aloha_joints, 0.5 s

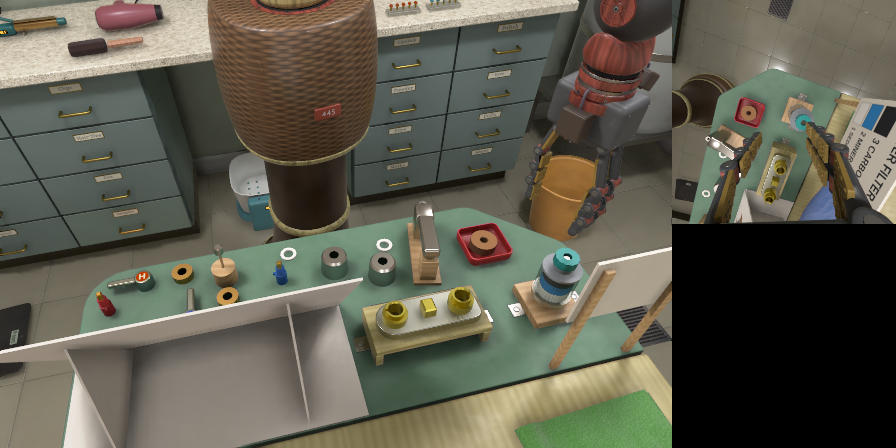R joints -13 36 24 72 0 47 92, 701 152 202, 1 0 -100, 98 19 1, 70. Torso joints 402. Base. Camera 1041 -315 682, -65 25 -72, 39 92 -3
[-0.224, 0.625, 0.421, 1.265, -0.006, 0.816, 1.604, 0.53, 0.402, 0.000, 0.000, 0.000]

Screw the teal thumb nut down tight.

[-0.224, 0.607, 0.426, 1.284, -0.006, 0.818, 1.605, 0.53, 0.402, 0.000, 0.000, 0.000]
